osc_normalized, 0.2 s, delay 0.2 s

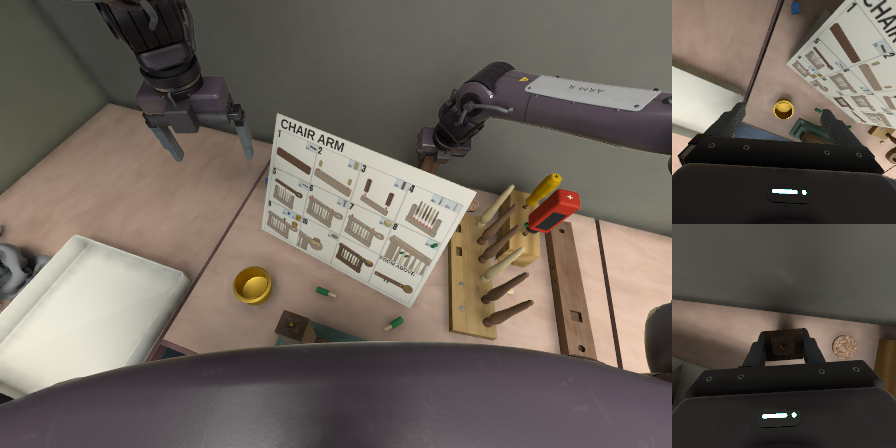R 650 -277 136, 42 -7 -91, -16 -99 0, 44. L 489 192 333, 0 0 -100, 0 -100 0, 110. Base. Camera 125 -3 685, 51 -2 -86, -4 -100 0

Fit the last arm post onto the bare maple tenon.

[-0.042, 0.035, 0.154, -0.001, -0.010, 0.179, 0.39, -0.002, 0.001, 0.001, 0.000, 0.000, 0.000, -1.00, 0.000, 0.000, 0.000]
